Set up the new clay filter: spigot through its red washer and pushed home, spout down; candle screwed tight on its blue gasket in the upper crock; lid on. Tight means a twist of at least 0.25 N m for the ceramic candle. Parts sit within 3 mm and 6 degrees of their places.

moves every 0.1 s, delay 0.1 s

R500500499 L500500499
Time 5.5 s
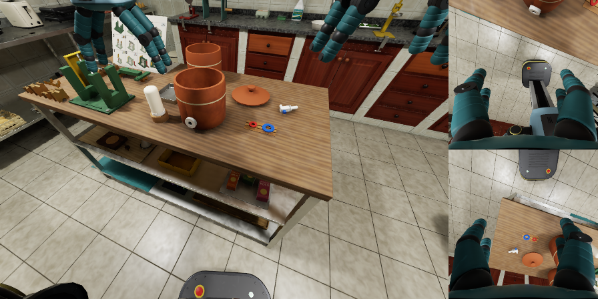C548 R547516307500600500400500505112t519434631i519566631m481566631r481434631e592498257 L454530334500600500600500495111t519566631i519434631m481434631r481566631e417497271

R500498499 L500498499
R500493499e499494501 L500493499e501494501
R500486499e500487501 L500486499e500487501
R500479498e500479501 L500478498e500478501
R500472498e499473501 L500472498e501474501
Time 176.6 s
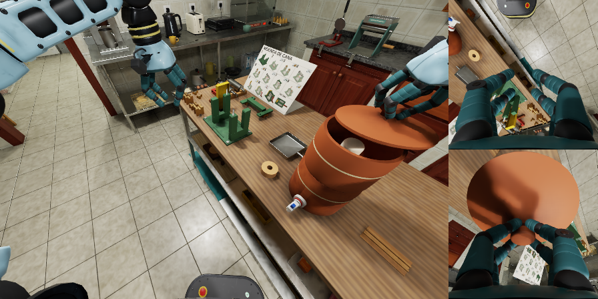C548 R592553327502598520400501506004t520491628i519511628m481517630r481483631e620537256 L463559350510600499401510506026t519521631i519479631m481479631r481522631e411524292

R496503497
hold
hold
hold
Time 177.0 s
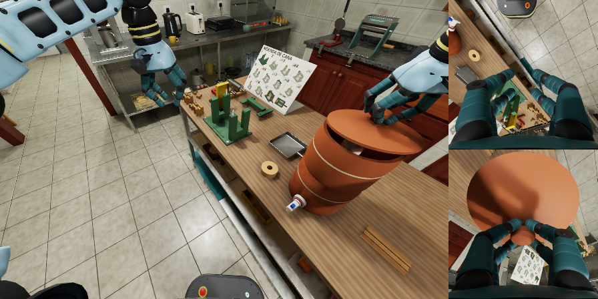C548 R590556327501598520400500505004t520491628i519511628m481517630r481482631e620538256 L463559350510600499401510506026t519521631i519479631m481479631r481522631e410524292

hold
hold
hold
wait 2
R498498497504500499500
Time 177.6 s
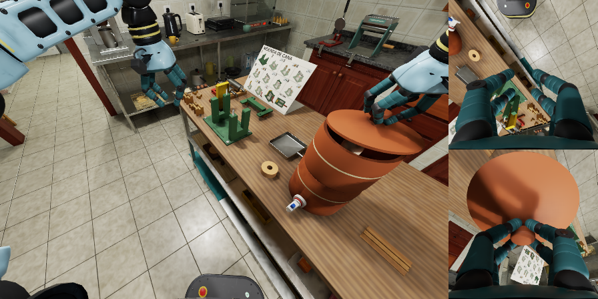C548 R590556327501598520400500505004t520491628i519511628m481517630r481482631e620538256 L463559350510600499401510506026t519521631i519479631m481479631r481522631e410524292

R498500496508500499500
R498501495512500498500
R498501495513500499500
R498500496509500499500
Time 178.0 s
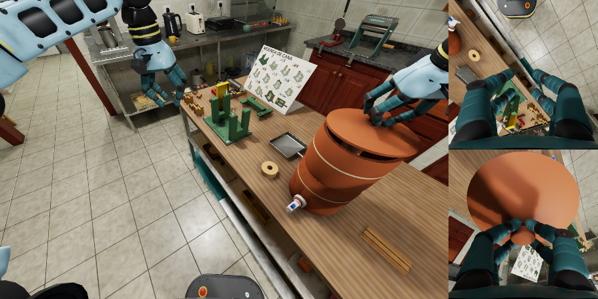C548 R590557327502596528400501505004t520491628i519511628m481517630r481482631e622539253 L463559350510600499401510506026t519521631i519479631m481479631r481522631e410524292

hold
hold
hold
hold
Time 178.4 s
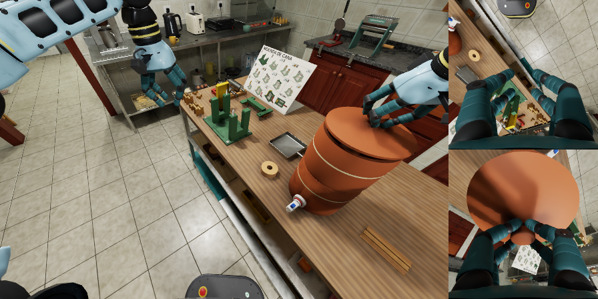C548 R589558327503594533400501505004t520491628i519511628m481517630r481482631e623541250 L463559350510600499401510506026t519521631i519479631m481479631r481522631e410524292

hold
R498497497501500500500
R498499497
R498503498
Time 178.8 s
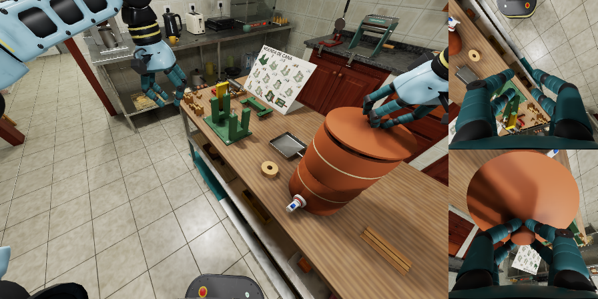C548 R589558327503594534400501505004t520491628i519511628m481517630r481482631e623541250 L463559350510600499401510506026t519521631i519479631m481479631r481522631e410524292

R499505498
R499506498
R498505498
R498503497
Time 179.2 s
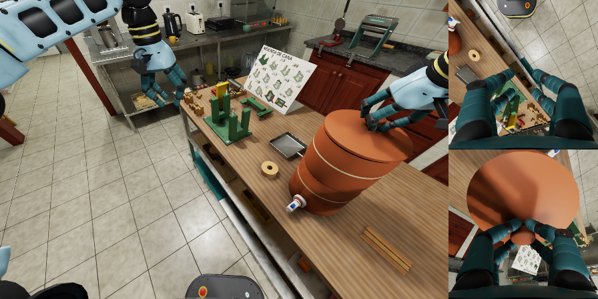C548 R590561327503594534400501505004t520491628i519511628m481517630r481482631e623542249 L463559350510600499401510506026t519521631i519479631m481479631r481522631e410524292

hold
R498499497
hold
hold
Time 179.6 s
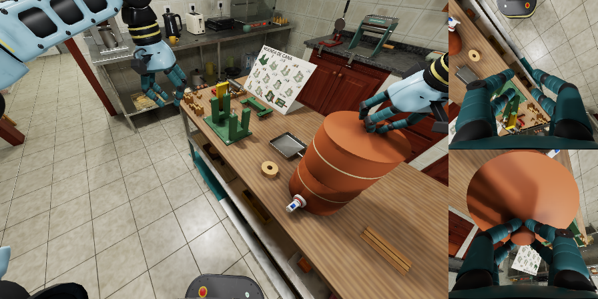C548 R589562327503594534400501505003t520491628i519510628m481517630r481482631e624543248 L463559350510600499401510506026t519521631i519479631m481479631r481522631e410524292

R499498498
R499499499i500470481m500463477
Rt499510495i500480489m500472485r500530483
Rt499493502i500501500m500494497r500508496
Rt499481504i500518503m500511501r500490500
Rt499479503i500521503m500514501r500488500
Rt499478503i500522503m500515501r500487500
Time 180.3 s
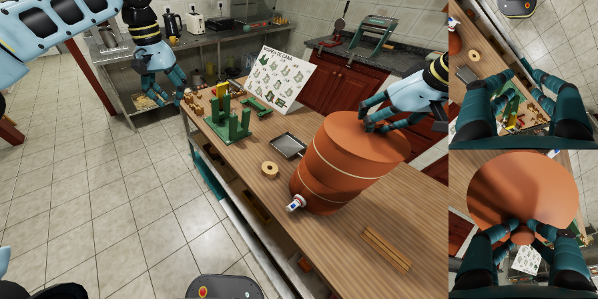C548 R590562327503594534400501505019t520482630i519517629m481521631r481478631e624543249 L463559350510600499401510506026t519521631i519479631m481479631r481522631e411524293

Rt499485501i500512501m500508500r500492500
Rt499495500i500507500m500502500r500498500
R499499499t499503500
R499494499t500505500
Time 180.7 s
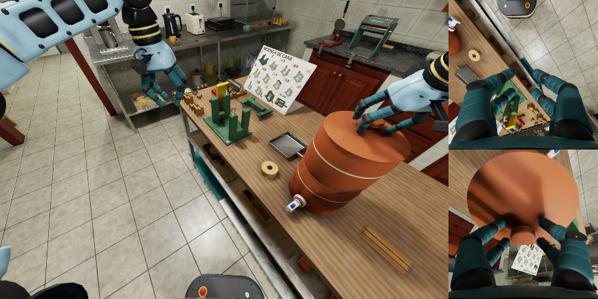C548 R590562327503594534400501505051t519465631i519532631m481531631r481469631e624543249 L463559350510600499401510506026t519521631i519479631m481479631r481522631e411524293

R499486498t500504500i500501501
R499473498i500498501
R501463496501499500500i500496500
R510465489501493500500
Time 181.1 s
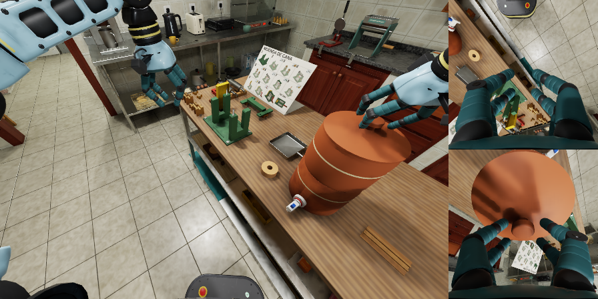C548 R590557327503594534400501505048t518469631i519533632m481531631r481470631e623542250 L463559350510600499401510506026t519521631i519479631m481479631r481522631e411524293

R521474479500487500500
R530486471500482499500
R534494468500480500500
R531498471500482500500
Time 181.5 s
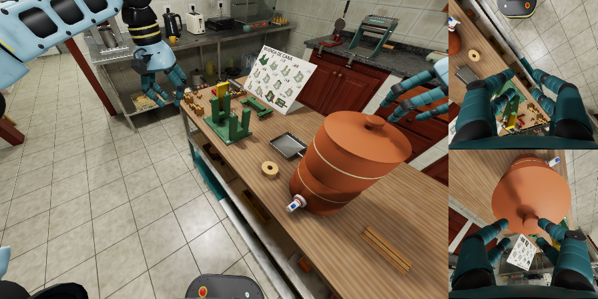C548 R596549321498594535400501492045t518469631i519530631m481531631r481470631e624541247 L463559350510600499401510506026t519521631i519479631m481479631r481522631e411524292

R524499477500486500500
R514499485500491499500
hold
hold
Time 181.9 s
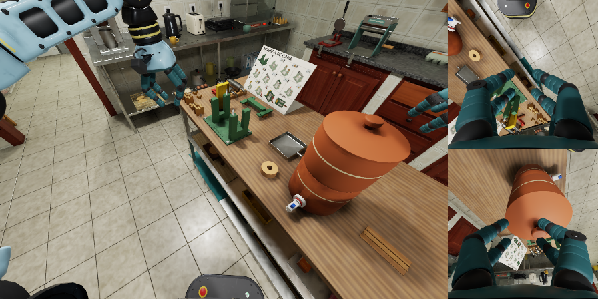C548 R604549314492594534403501476045t518469631i519530631m481531631r481470631e626545239 L463559350510600499401510506026t519521631i519479631m481479631r481522631e411524293

hold
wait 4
R499500499
hold
hold
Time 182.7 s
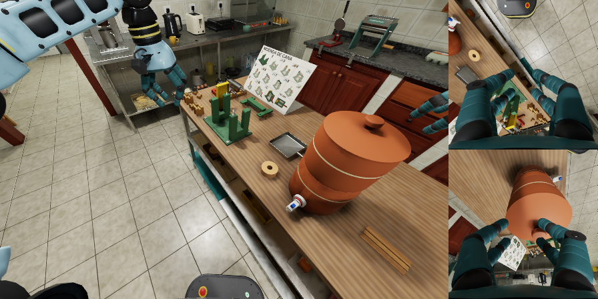C548 R604549314493594534403501476045t518469631i519530631m481531631r481470631e626545238 L463559350510600499401510506026t519521631i519479631m481479631r481522631e411524293

R489502497499504501500t500503499i500496499m500495499r500505499
R476504494498508501500t500510498i500485497m500485497r500515497
R457507491497514502500t500505499i500493499m500493499r500508499
R443510488496519502500t500499501i500502501m500502501r500498501
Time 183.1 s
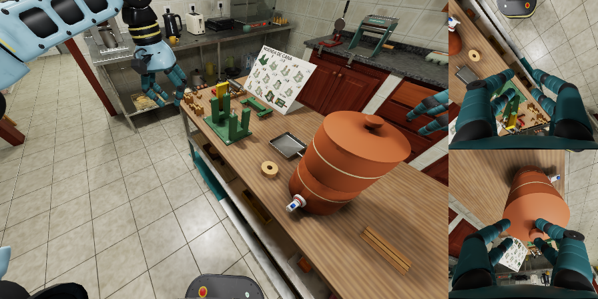C548 R600550313494594533402500481032t518475630i519523630m481523630r481477630e626545239 L463559350510600499401510506026t519521631i519479631m481479631r481522631e411524293

R434512487495522502500t500496501m500507501r500493501e495486520
R430514486495523503500
R430515485494524503500
R432517485494524503500
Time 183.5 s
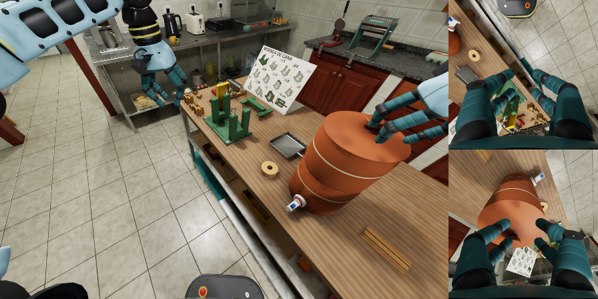C548 R580554309499596530400498504039t518472631i519527631m481528631r481473631e625542244 L463559350510600499401510506026t519521631i519479631m481479631r481522631e411524293

R438522486495524503500
R446528488495524503500
R457537490496525503500
R468546492496525503500e489498522
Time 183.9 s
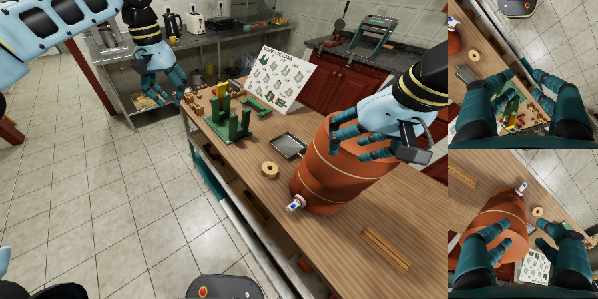C548 R561561306505597524405497531040t518472631i519528631m481528631r481472631e621536255 L463559350510600499401510506026t519521631i519479631m481479631r481522631e411524293

R479556495497525502500e493505517
R488563497497525501500e496511514
R494568498497524501500e497517513
R497570498497524501500e498519512
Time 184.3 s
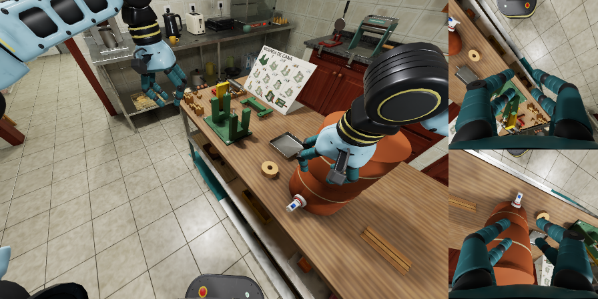C548 R555579304509598518418497556040t518472631i519528631m481528631r481472631e618537262 L463559350510600499401510506026t519521631i519479631m481479631r481522631e411524293

R498571499498524500500e498520513
R499570499498524500500e496520514
R500561498499521500500
R500548498499517500500
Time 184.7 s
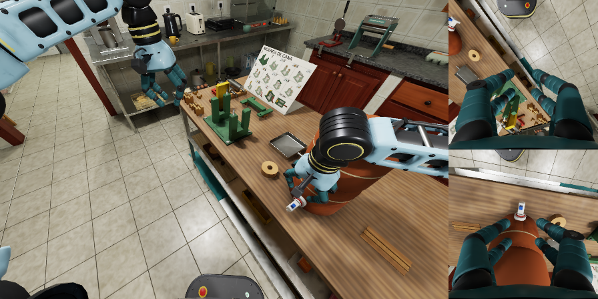C548 R554602304513598512435500576040t518472631i519528631m481528631r481472631e617543266 L463559350510600499401510506026t519521631i519479631m481479631r481522631e411524293

R500531498
hold
R500506499500502500500
hold
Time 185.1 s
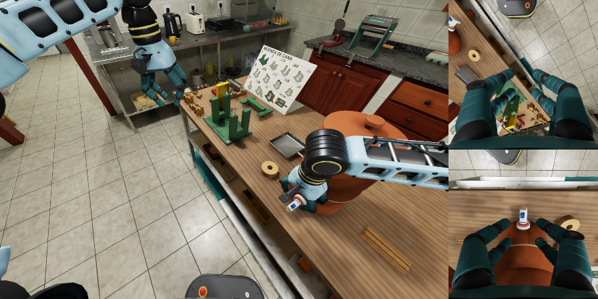C548 R554612304515598510445500583040t518472631i519528631m481528631r481472631e616547269 L463559350510600499401510506026t519521631i519479631m481479631r481522631e411524292

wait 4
R500499499
hold
hold
R501509499502500500500t500502500i500496500m500497500r500504500
R503519499505501501500t500508499i500488498m500489498r500511498
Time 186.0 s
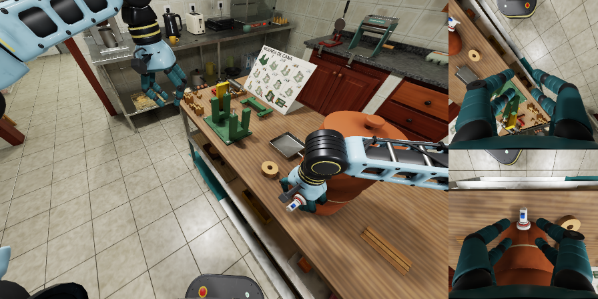C548 R554612304515598509445500584040t518472631i519528631m481528631r481472631e616547269 L463559350510600499401510506026t519521631i519479631m481479631r481522631e411524293

R505535499508501501500t500503499i500494499m500495499r500505499
R507545500510501501500t500499500i500502500m500501500r500498500
R507551501509501500500r500495501
R507550502508501500500m500504501
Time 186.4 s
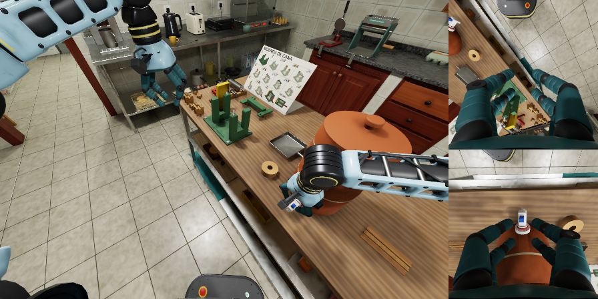C548 R556621305514598516446495584029t518476630i519522630m481523630r481478630e617551267 L463559350510600499401510506026t519521631i519479631m481479631r481522631e411524293

R506545504e498515503
R505538505
R504529505
R503521503
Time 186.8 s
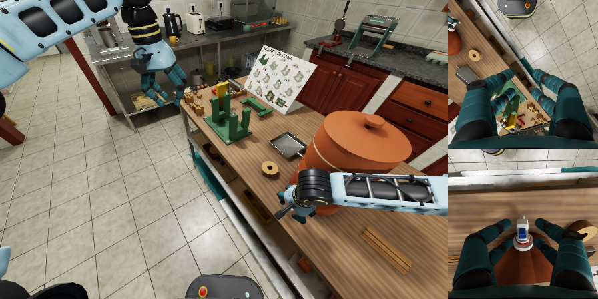C548 R558636306515596522447489584036t518474631i519526631m481526631r481474631e616556268 L463559350510600499401510506026t519521631i519479631m481479631r481522631e411524293

R502512501
R501506500
hold
hold
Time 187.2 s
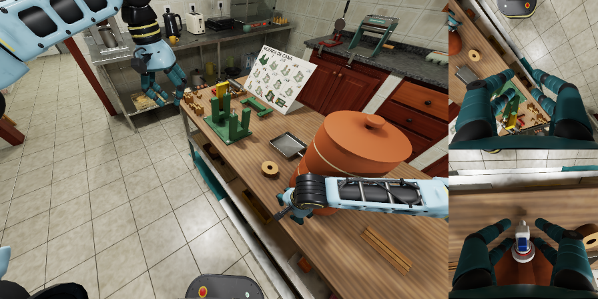C548 R559641307515596522447489584036t518474631i519526631m481526631r481474631e616558268 L463559350510600499401510506026t519521631i519479631m481479631r481522631e411524293

hold
R499499498500499500500
R499499498499499500500t500505500i500494500m500495500r500505500
R499499498t500511500i500488500m500489500r500511500
Rt500509500i500491500m500491500r500509500
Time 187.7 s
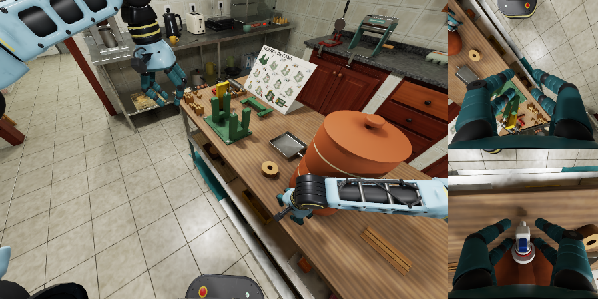C548 R559641307514596522446489584035t518474631i519526631m481526631r481475631e616558268 L463559350510600499401510506026t519521631i519479631m481479631r481522631e411524293

Rt500505499i500492498m500492498r500508498
Rt500503500i500496500m500496500r500504500
Rt500505499i500492498m500492498r500508498
Rt500511496i500483493m500482493r500518493
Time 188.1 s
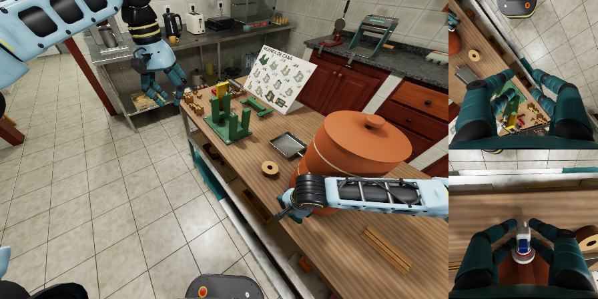C548 R558641307514597521446490583016t518484630i519515630m481518631r481482631e616558268 L463559350510600499401510506026t519521631i519479631m481479631r481522631e411524293

Rt500516492i500475487m500472486r500528486
R500499499500500499500t500511495i500483491m500475488r500525488
R499499499496500497500t500506497i500490495m500477489r500523489
R499499500492500494500i500491495
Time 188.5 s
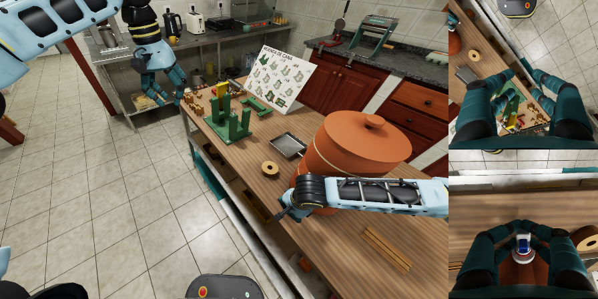C548 R558641307514597521446490583000t518492627i519503626m481516631r481484631e616558268 L463559350510600499401510506026t519521631i519479631m481479631r481522631e411524293

R500500501491500494500t500505498i500492496m500478490r500522490
R500501501493500495500
Rm500479490
Rr500521490
